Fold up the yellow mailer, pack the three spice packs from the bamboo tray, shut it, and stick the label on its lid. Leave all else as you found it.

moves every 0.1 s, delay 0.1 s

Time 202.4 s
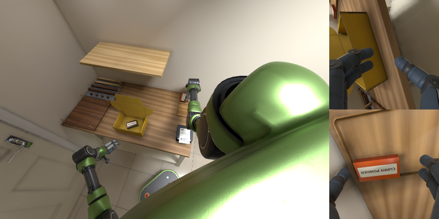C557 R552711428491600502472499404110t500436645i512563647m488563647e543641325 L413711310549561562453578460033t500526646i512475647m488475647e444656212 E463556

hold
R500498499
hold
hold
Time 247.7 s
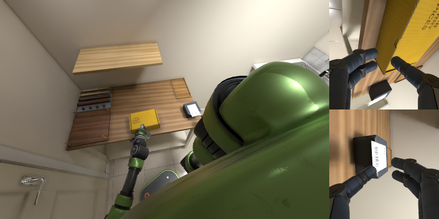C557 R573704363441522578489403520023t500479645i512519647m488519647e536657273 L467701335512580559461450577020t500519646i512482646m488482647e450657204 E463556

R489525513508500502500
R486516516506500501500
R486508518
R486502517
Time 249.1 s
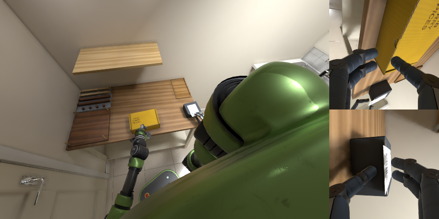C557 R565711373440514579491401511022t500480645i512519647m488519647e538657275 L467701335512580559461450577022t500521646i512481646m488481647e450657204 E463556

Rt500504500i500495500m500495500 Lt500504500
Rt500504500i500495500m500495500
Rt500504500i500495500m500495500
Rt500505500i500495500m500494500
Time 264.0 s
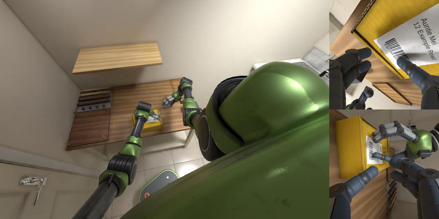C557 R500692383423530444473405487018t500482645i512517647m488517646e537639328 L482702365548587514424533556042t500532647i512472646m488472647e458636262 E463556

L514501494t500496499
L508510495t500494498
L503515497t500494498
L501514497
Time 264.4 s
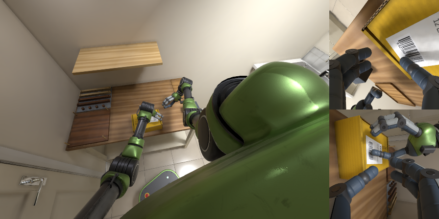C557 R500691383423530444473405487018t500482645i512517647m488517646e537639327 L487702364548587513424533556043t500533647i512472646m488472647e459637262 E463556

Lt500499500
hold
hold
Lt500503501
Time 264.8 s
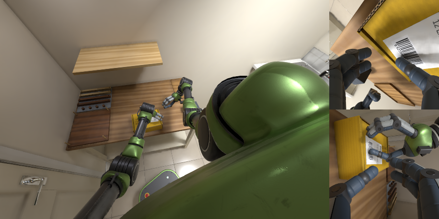C557 R500692383423530444473405487018t500482645i512517647m488517646e537639328 L487703365548587515424532556037t500527645i512472646m488472647e460636262 E463556

hold
Lt500504502
Lt500504502
Rt500495500i500504499m500505500 L502507495t500509502i500496500m500496500
Rt500487500i500513499m500513500 L502500495t500520501i500487500m500487500
Rt500483501i500517500m500517500 L501490494t500524501
L498480492t500525500
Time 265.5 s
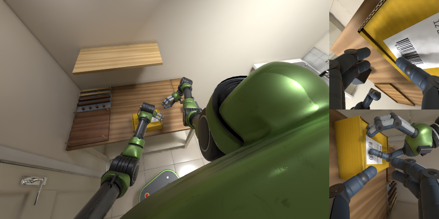C557 R500692383423530444473405487032t500475645i512524646m488524647e537639328 L487703364548587514424532556048t500531645i512466647m488466647e460637262 E463556

L494470490t500520500
Ri500503500 L489459483t500503500
L484454475t500493500
L476457465t500490500
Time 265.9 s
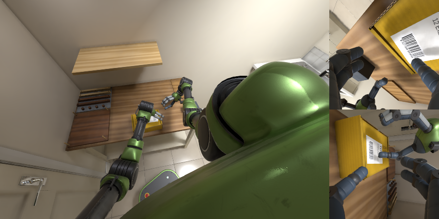C557 R500692383423530444473405487052t500465646i512534647m488534647e537639327 L486695361548587513424533556076t500553645i512460646m488460647e458639257 E463556

L469465459t500492500
L467474458
L470481462
L477487471
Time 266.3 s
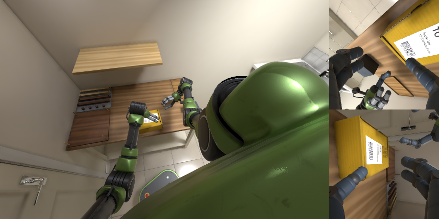C557 R500691383423530444473405487053t500465646i512534647m488534647e537639327 L477682349548587514424533556066t500543646i512460646m488460647e454646247 E463556

L484491479
L491494488
hold
hold
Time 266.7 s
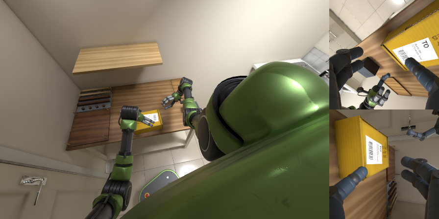C557 R500692383423530444473405487053t500465646i512534647m488534647e537639327 L471678341548587513424534556066t500542646i512460646m488460647e452649241 E463556

hold
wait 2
R500499497
hold
hold
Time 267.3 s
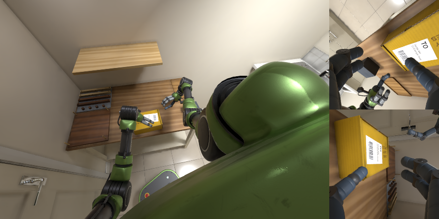C557 R500692383423530444473405487053t500465646i512534647m488534647e537639327 L470678341548587513424534556066t500542646i512460646m488460647e452649241 E463556

hold
hold
hold
hold
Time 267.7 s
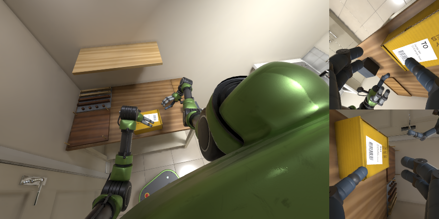C557 R500692383423530444473405487053t500465646i512534647m488534647e537639327 L470678341548587513424534556066t500542646i512460646m488460647e452649241 E463556

hold
hold
hold
hold
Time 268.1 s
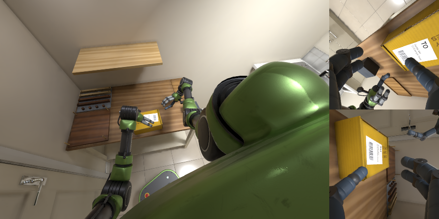C557 R500692383423530444473405487053t500465646i512534647m488534647e537639327 L470678341548587513424534556066t500542646i512460646m488460647e452649241 E463556

done
